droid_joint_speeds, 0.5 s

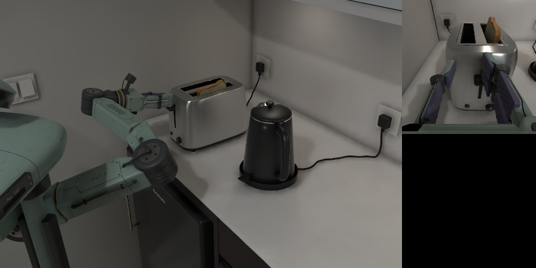R joints 75 106 -71 126 -145 100 87, 749 -218 1092, 69 -69 -21, -70 -71 0, 42. Torso joints 568. Camera -536 -665 1685, 85 21 -48, 22 -97 -3

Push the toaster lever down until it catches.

[0.02, 0.02, -0.30, 0.11, -0.13, -0.05, 0.27, 0.65, -0.001]
